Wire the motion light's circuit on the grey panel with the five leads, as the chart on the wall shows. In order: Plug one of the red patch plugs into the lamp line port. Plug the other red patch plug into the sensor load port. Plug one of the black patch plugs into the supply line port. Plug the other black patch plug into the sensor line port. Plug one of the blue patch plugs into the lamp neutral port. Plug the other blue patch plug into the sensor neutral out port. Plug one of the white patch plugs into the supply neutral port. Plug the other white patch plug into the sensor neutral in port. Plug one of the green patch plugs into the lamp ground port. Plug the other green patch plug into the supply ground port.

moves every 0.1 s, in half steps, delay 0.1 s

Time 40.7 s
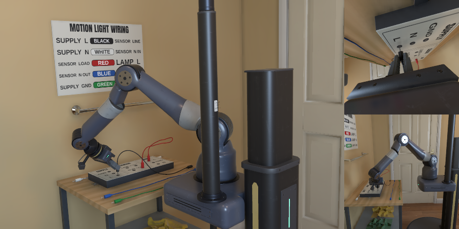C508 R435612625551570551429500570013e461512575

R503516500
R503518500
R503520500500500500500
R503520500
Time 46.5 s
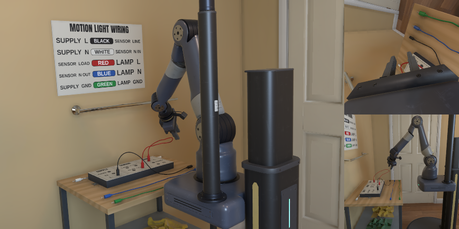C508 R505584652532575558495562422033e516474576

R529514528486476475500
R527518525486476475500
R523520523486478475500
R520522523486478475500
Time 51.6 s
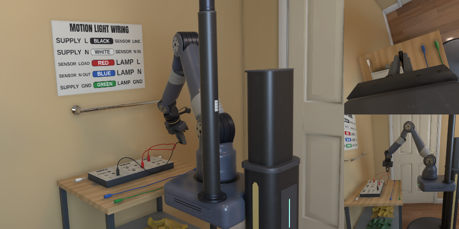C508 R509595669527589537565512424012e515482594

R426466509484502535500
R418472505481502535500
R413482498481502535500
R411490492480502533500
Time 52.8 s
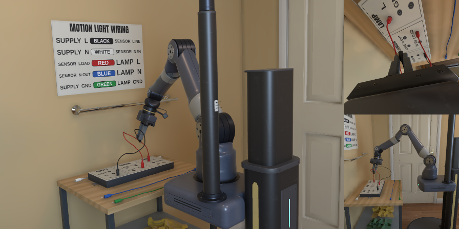C508 R453590660456589490548513413012e508491604

R456540458471502525500
R465546464473500523500
R479550476474500522500
R489550486479500519500
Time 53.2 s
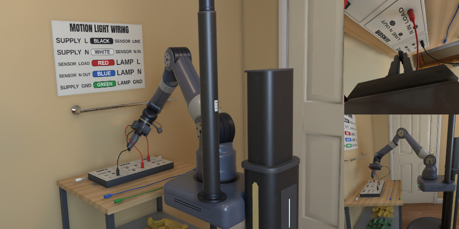C508 R444598653442578474545505411012e505497610

R497548492488500511500
R499538496495500504500
R502528496
R502518499
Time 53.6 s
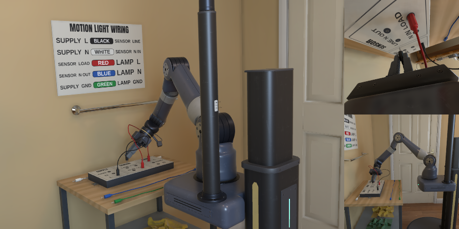C508 R443608651436569467545499411012e504507617

R502508499
hold
hold
R502498499
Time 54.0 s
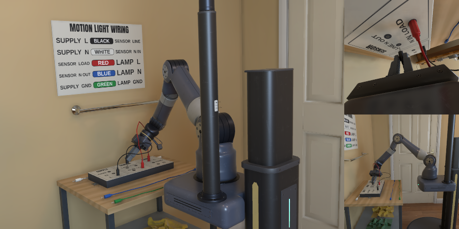C508 R443611651436569467545499411012e503508618

hold
hold
hold
R502504499
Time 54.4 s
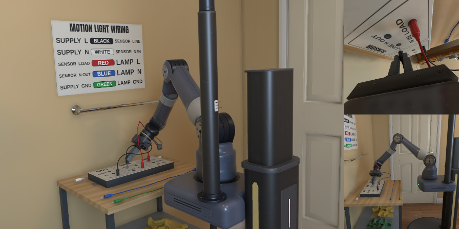C508 R443611651436569467545499411012e503508618

R499512498
R499514498
R500512500
R502516499
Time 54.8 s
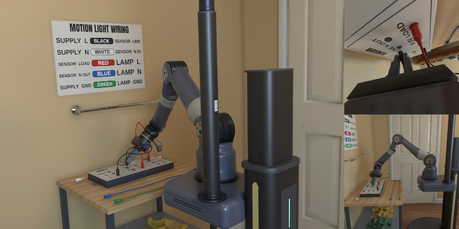C508 R442614651436569467545499411012e503510619

R502518499
R502520499
R502522499502500499500
R502524499
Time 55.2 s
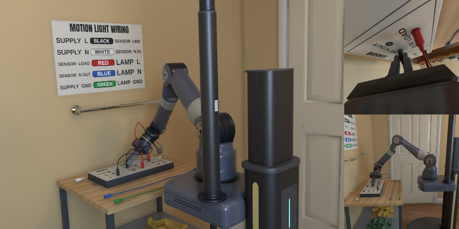C508 R442616651435568466546499411012e502512621

R502522499
R502520499
R502518499502502496500
R502512499
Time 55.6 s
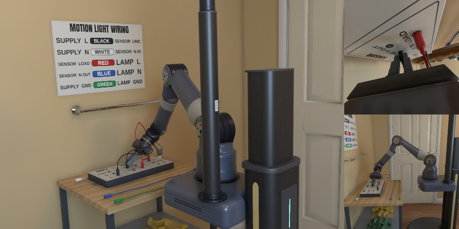C508 R442617651434567466546500411012e502513621

R502506499
R502502499
R502500499
hold
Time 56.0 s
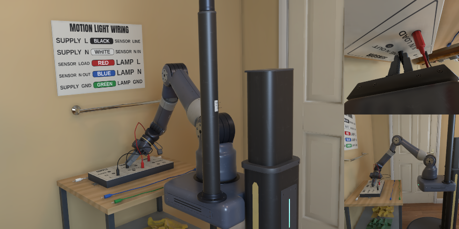C508 R442617651435568467545500411012e502512621

hold
R502500499502500499513
hold
hold
hold
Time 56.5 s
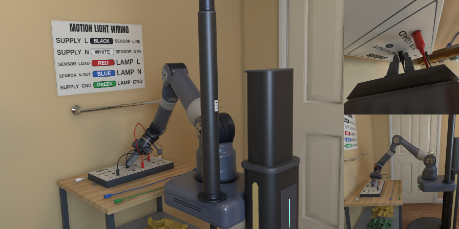C508 R442617651435569468545500411022e502512620

R504494499
R511484504499504498500
R519474505496512498500
R524468505496522498500
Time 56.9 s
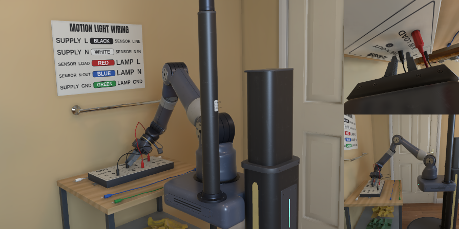C508 R443616652435569468544500410025e503511620

R526466505496530495500
R529464505495534494500
R534468505494534495500
R541470504496536495500
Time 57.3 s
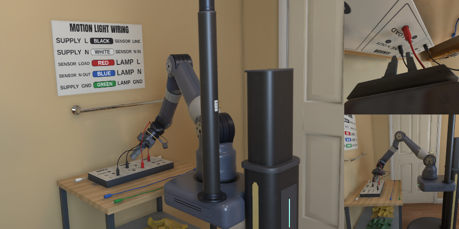C508 R449608653432571480524495403025e508502615

R545476506499528496500
R546484508503514498500
R540492507504506499500
R531498504
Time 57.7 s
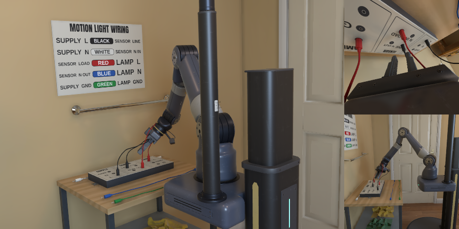C508 R458603654431572493504494400025e514494610

R520500503502498499500
hold
hold
hold
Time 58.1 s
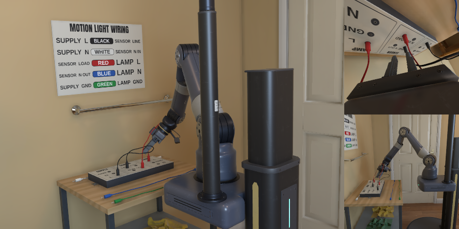C508 R463603655432573494504495400025e517493610

hold
hold
hold
R508506497502498493500
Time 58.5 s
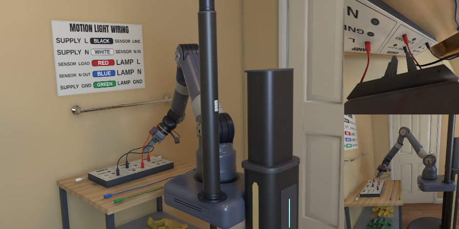C508 R463603655432573494504495400025e517493610

R518514494503494488500
R528518494505492481500
R539524495506490475500
R553526497508488471500
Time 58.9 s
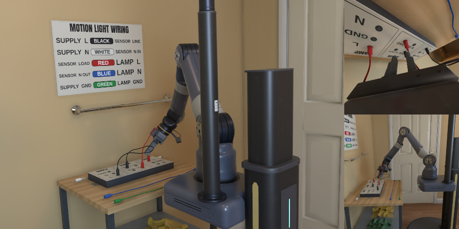C508 R466606654439579493507497400025e516493609

R564526501511488469508
R571522504511488469500
R576520505512488466500
R576516505512488466500
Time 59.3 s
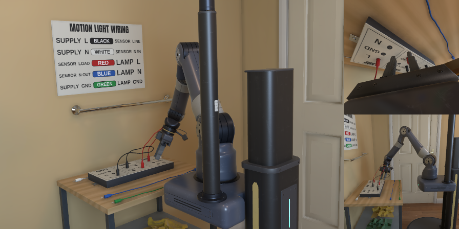C508 R479612655458591495516502401033e517491608

R571514504513488467500
R568512501513488467500
R564508499513488467500
R559506498513488467500
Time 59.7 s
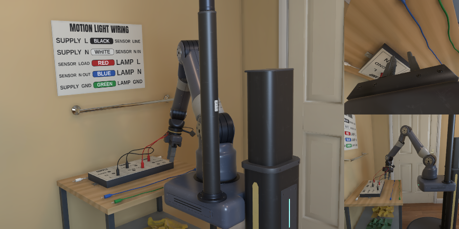C508 R497615655486599502528506404033e518489606

R557504499513488467500
R557500502513488467500
R555498503513488467500
R554496504516486468500
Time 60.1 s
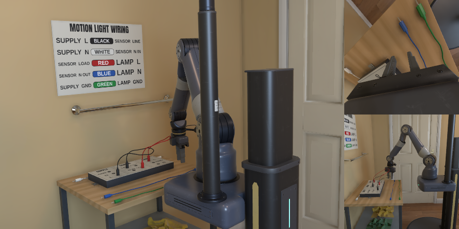C508 R508616655506599510537507407033e518488604

R552494506516486468500
R544496504514486469500
R535498503514486469500
R530500500516486468500
